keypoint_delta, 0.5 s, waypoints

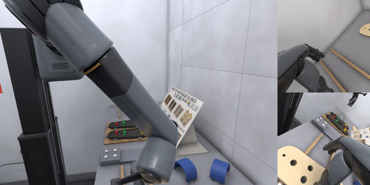R -10 405 388, -1 100 4, -21 -4 98, 96, tips 17 -13 122, 29 106 124, 6 107 125, -13 40 67. L -154 307 1220, 0 100 0, -13 0 -99, 96, tips 17 12 122, 29 -106 124, 6 -107 125, -13 -40 67. Base. Camera 479, -1 23 97, 100 3 0

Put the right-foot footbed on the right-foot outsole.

R506520480493500499507500501t500500500i500501500m500501500r500500499 L500500501501500500499500500t500500500i500500500m500500500r500500500 B500500500
